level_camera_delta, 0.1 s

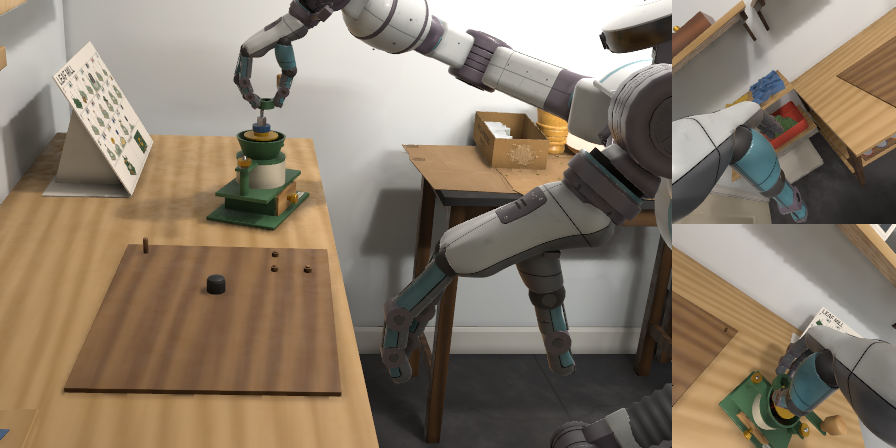R -118 404 1679, 2 100 5, -100 2 1, 24, tips 22 36 153, 35 79 154, 9 80 155. L 145 375 652, 0 100 0, 100 0 4, 119, tips 21 13 152, 30 -130 154, 6 -130 154. Base. Camera 665, 2 37 93, 100 -5 0

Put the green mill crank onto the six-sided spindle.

R491498547501502501486t503531489i497485495m499484493 L500500500500500500500 B500500500
